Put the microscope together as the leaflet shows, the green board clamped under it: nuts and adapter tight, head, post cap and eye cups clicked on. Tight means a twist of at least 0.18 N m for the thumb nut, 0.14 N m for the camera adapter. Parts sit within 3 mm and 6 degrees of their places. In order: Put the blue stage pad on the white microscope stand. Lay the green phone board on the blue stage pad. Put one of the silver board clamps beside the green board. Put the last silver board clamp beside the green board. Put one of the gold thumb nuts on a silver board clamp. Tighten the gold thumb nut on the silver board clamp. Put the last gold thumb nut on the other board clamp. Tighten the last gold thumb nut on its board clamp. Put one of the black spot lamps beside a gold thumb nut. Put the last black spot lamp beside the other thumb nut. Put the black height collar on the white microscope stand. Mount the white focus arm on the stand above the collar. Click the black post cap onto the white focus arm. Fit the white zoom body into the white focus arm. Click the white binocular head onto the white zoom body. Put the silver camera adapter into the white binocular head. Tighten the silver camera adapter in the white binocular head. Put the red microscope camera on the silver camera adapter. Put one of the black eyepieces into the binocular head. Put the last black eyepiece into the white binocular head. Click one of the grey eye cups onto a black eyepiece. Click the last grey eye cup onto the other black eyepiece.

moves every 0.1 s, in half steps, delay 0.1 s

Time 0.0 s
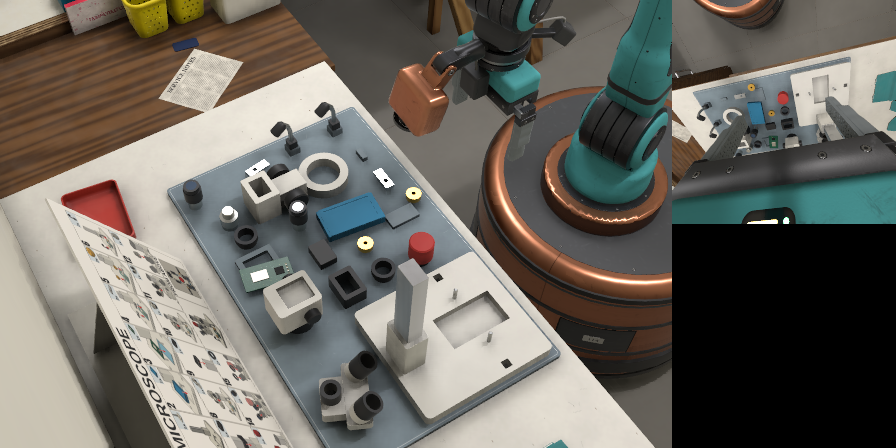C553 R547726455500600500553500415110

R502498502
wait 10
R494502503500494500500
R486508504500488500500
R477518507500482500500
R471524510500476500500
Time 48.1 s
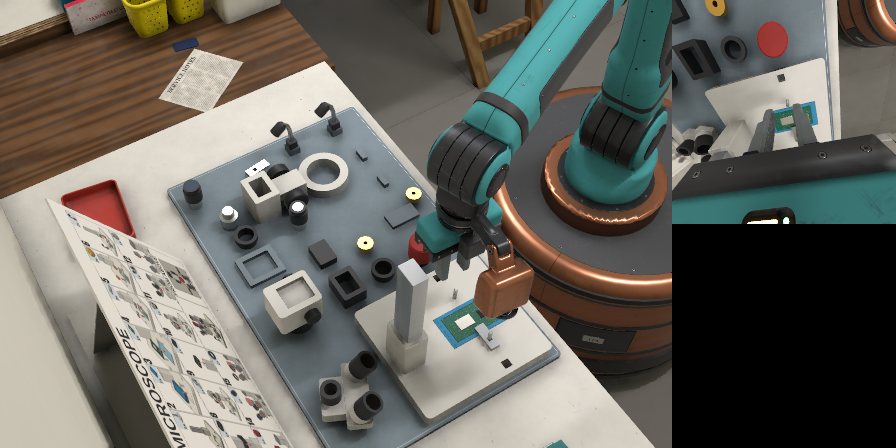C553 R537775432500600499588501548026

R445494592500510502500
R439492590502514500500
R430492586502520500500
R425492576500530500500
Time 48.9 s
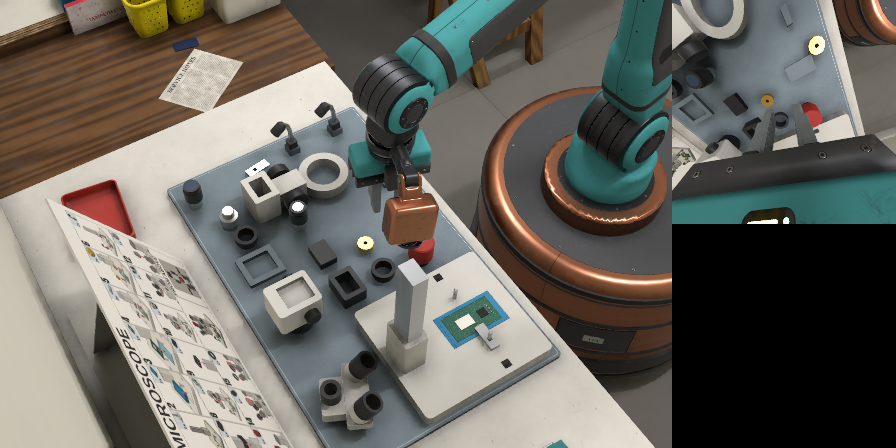C553 R514774460500600499597501524026

R432490551498544502500
R432492551500544502500
R430492549500544502500
R429494547500542502500
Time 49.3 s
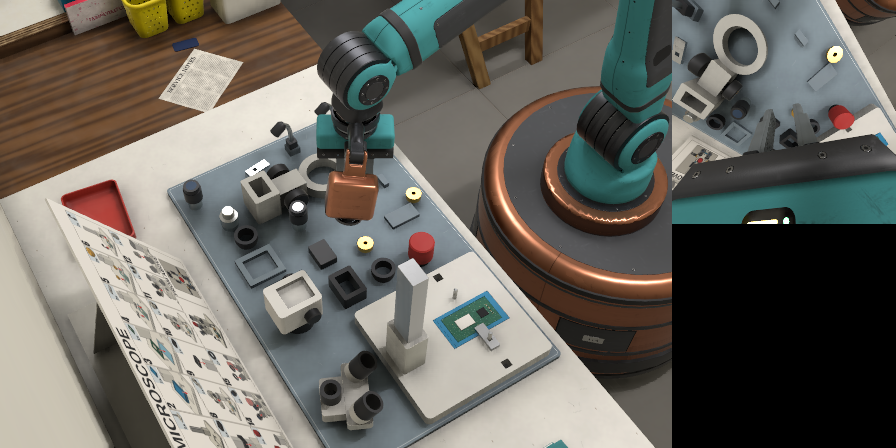C553 R501772469499600498600501497026

R431496547498542502500
R434494549498542500500
R434494551498544500500
R432492551498544500500
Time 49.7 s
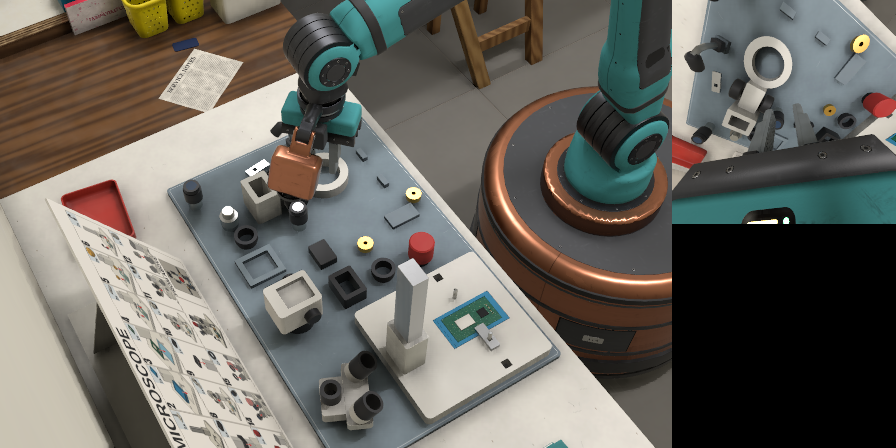C553 R489772478498600498596501471026

R432492549498544502500
R430492549498542502500
R430496549500542500500
R431508547498540500500
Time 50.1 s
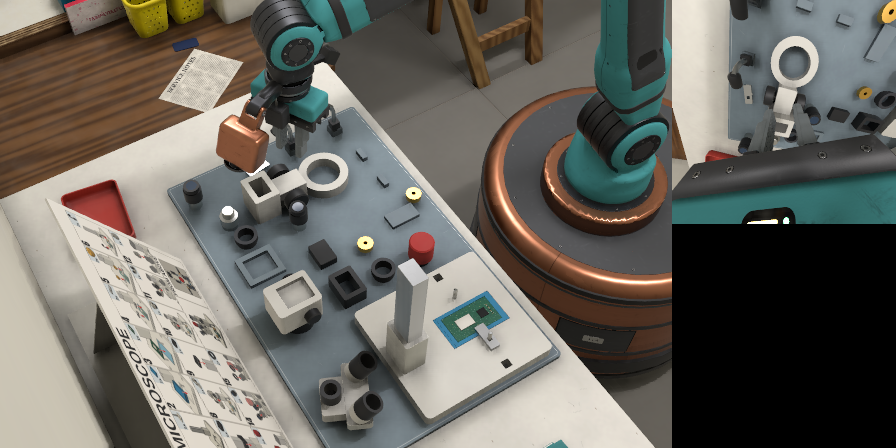C553 R476771486497600497584501446026

R435528545498538500500
R450552535498528502500
R467570526
R484576514
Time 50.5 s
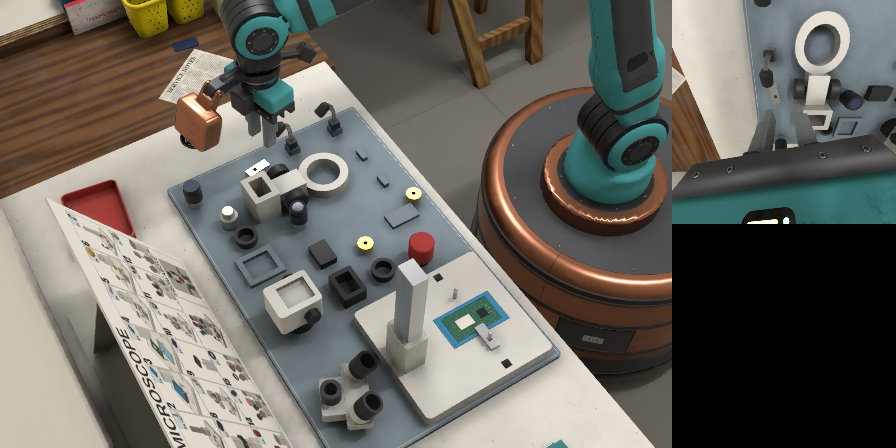C553 R465775494497600496570499428026

R493568509
R499558504
R498548500
R500536500
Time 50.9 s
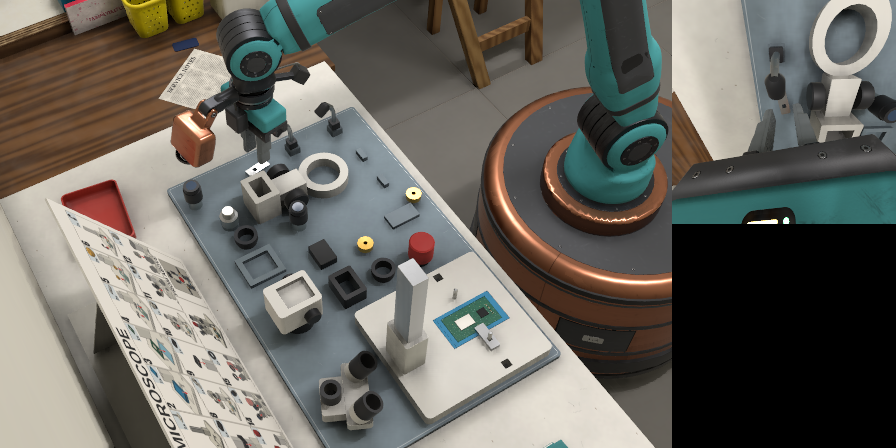C553 R462788496497600496568500427026

R500528500
R500514500
hold
hold
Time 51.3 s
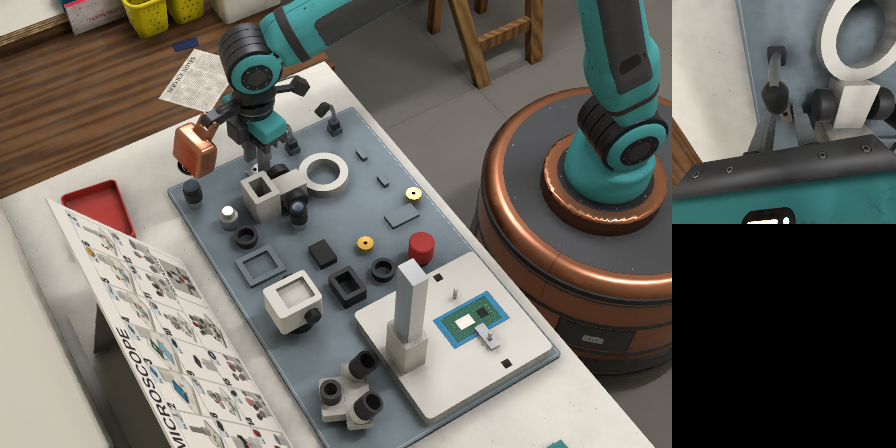C553 R462794496496600496568500427026

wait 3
R504498498
hold
R504498498
hold
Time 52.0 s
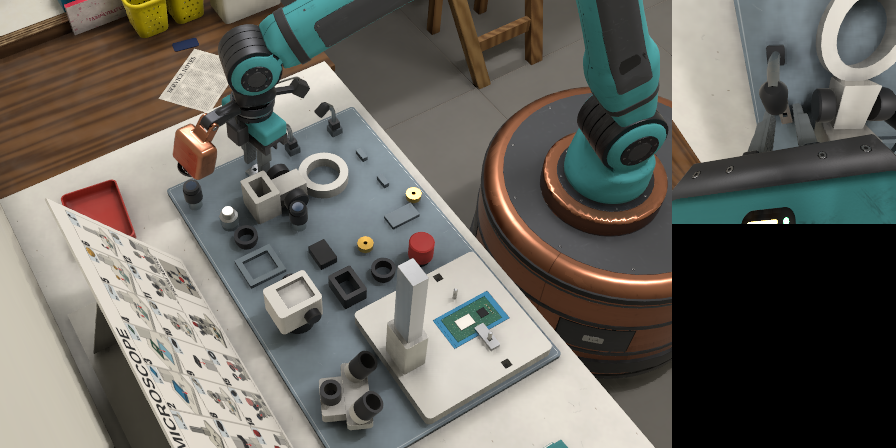C553 R462794496496600496569500427026

hold
R502500500502502500500
R500504500
R500508498
R500508500
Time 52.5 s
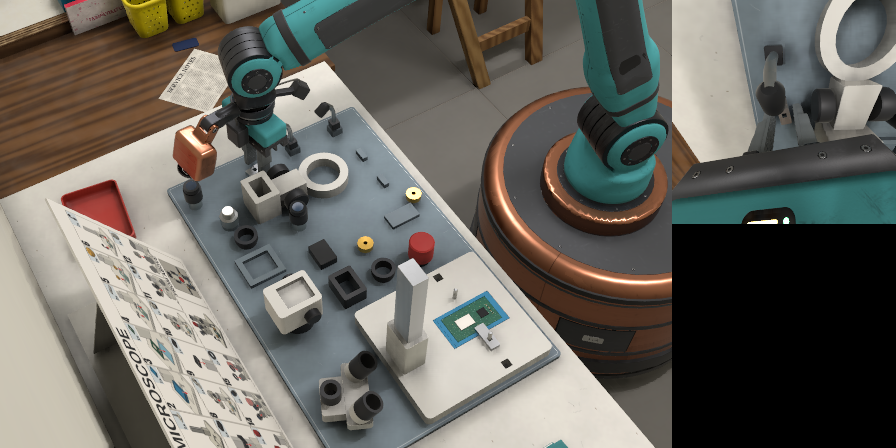C553 R462794496497600497568500427026

R502504500
hold
hold
R502498500500500500474
hold
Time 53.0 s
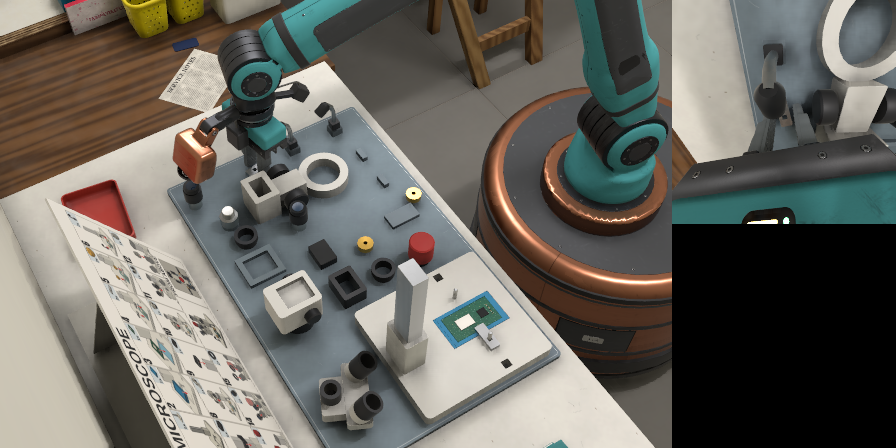C553 R462796496497600497568500427026

hold
hold
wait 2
R502482500
R504466499
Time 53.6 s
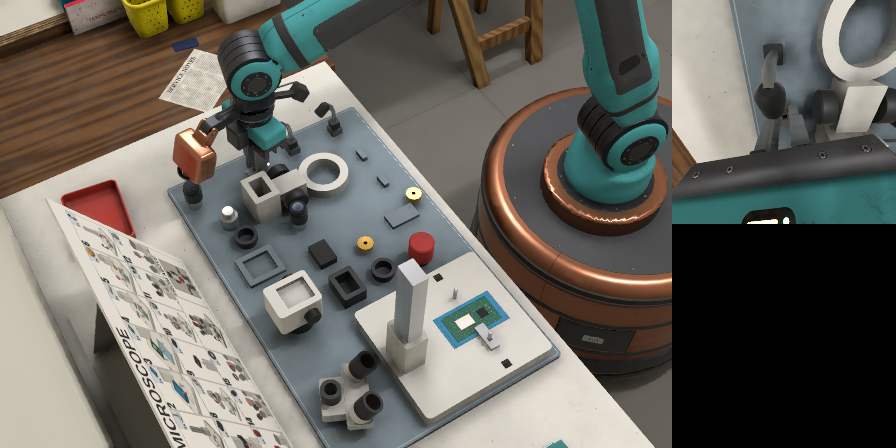C553 R462796496497600497568500427015

R504444499
R502432502
R501422504
R502418504
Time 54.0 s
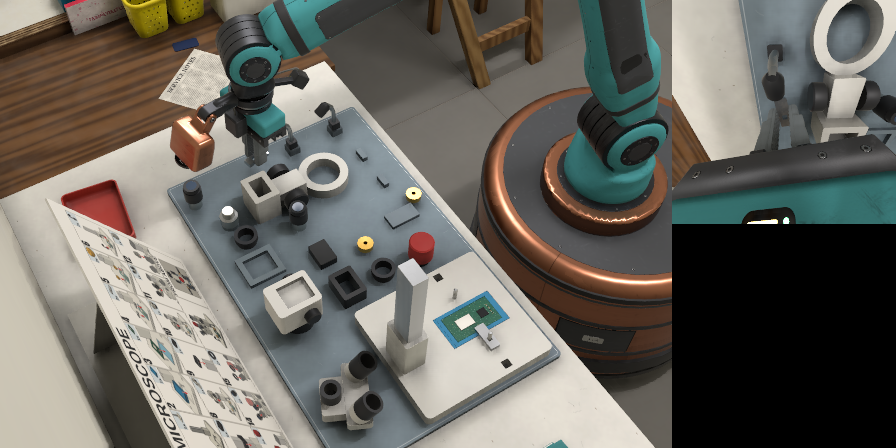C553 R462787496497600497568500427015

R512414496500506500500
R524422485500516498500
R539446473500528498500
R550474463500536498500
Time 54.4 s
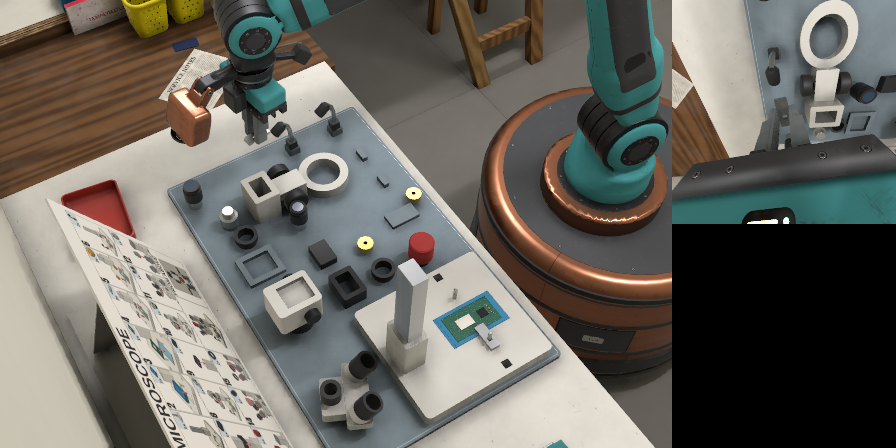C553 R464773495497600497564500423015

R557492458500542498500
R561498458500544498500
R559500460500544498500
R559498460500544498500
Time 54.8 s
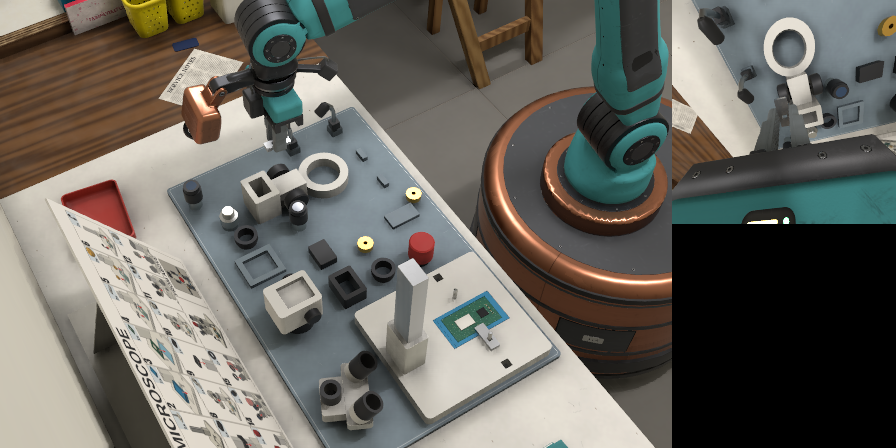C553 R473772488497600498542499409015

R557502460500544498500
R557502458500544498500
R557500458500544498500
R559496456500544498500
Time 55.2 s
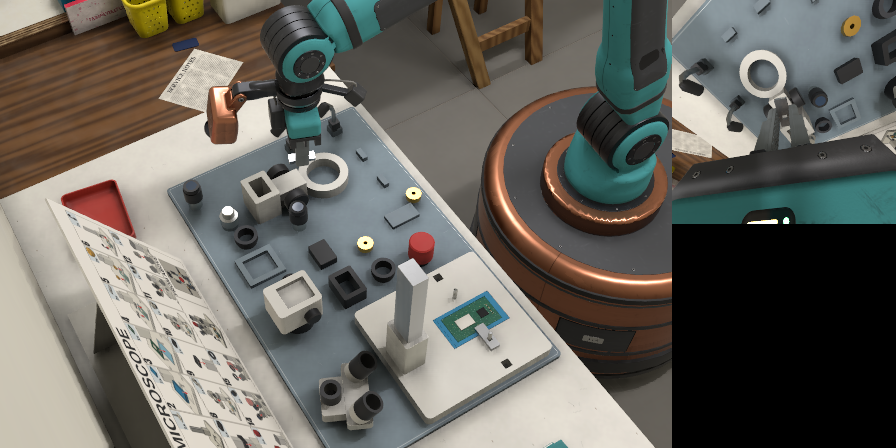C553 R483772481498600499516499401015

R559496456500544498500
R559498456500544498500
R559496458500544498500
R559494460500544498500
